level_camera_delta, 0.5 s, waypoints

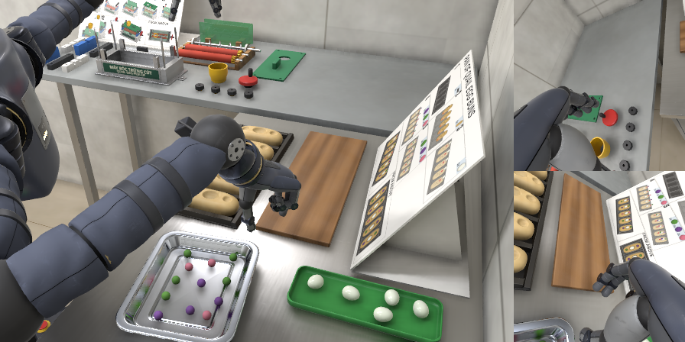R 11 515 624, -1 100 1, 73 0 68, 50, tips 15 14 124, 24 79 125, 7 80 125, -10 40 66, -22 39 60. L -161 350 1229, 0 100 0, -96 0 -30, 96, tips 15 12 123, 21 -106 124, 4 -106 125, -13 -107 122, -28 -104 102. Camera 605, 0 56 83, 100 1 0

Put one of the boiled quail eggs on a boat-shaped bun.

R657501397504554490499t500500500i500499500m500500500r500500500l501501499 L500500500
